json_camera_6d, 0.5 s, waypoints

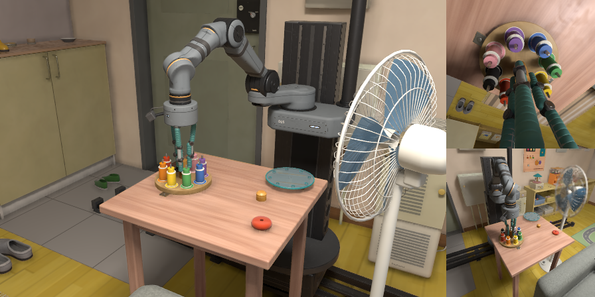R -125 50 1230, 0 93 36, 74 24 -63, 25. Base. Camera 550, 0 -93 -36
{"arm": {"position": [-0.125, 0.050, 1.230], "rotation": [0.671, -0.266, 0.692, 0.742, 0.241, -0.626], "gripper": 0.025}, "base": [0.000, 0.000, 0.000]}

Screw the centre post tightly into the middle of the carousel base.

{"arm": {"position": [-0.125, 0.050, 1.230], "rotation": [0.679, -0.263, 0.685, 0.734, 0.243, -0.634], "gripper": 0.040}, "base": [0.000, 0.000, 0.000]}
